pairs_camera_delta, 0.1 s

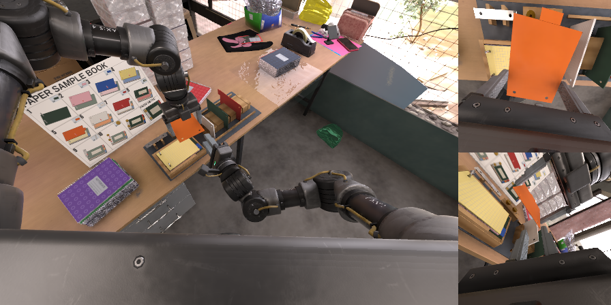R -80 -43 649, -51 -68 53, 22 -70 -68, 26. L -160 -98 668, 0 53 85, 84 -46 29, 100. Base. Camera 1428, 0 -52 -85

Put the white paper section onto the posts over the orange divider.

R: position x=+10 y=-9 z=+16 rotation rx=-12.0 ry=-9.8 rz=+5.2 | L: position x=-15 y=+16 z=-4 rotation rx=+0.0 ry=+9.2 rz=+14.9 grip=-10 | base forward=+0 left=+0 turn_left=+0.0
